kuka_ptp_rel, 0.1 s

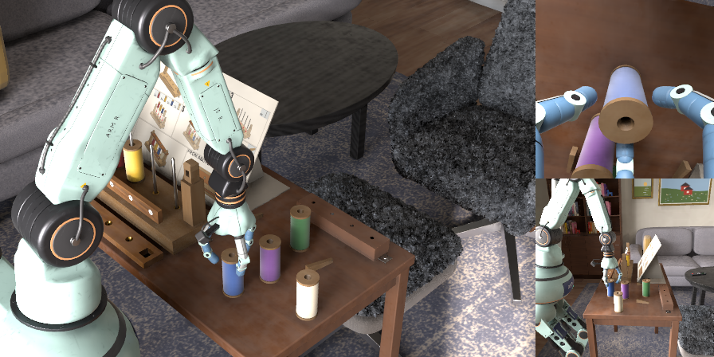R joints 5 21 135 3 16 -79, 321 -33 89, 1 0 -100, 32 95 0, 58, tips 0 -37 147, 32 19 146, -32 19 146. Torso joints 268. Base. Camera -518 -1058 1229, 55 60 -58, 74 -68 0

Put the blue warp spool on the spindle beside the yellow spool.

GRIP(57.9)
